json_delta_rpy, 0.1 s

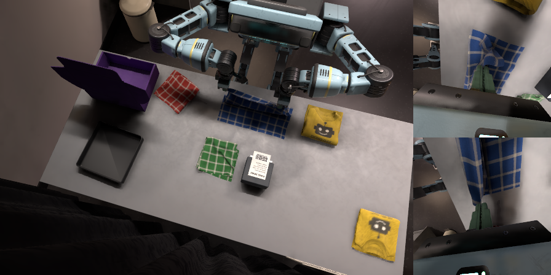R 406 -138 900, 6 0 -100, 100 1 6, 1. L 416 130 881, 12 1 -99, 99 2 12, 2. Base. Camera 1026 4 2142, -28 -12 -95, -28 96 -4

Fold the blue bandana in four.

{"right": {"position": {"x": -7.4, "y": -0.1, "z": -3.4}, "rotation": {"roll": -0.2, "pitch": -0.6, "yaw": 0.0}, "grip": 0.00}, "left": {"position": {"x": -6.3, "y": -0.5, "z": -3.1}, "rotation": {"roll": 0.7, "pitch": -1.6, "yaw": -0.2}}}
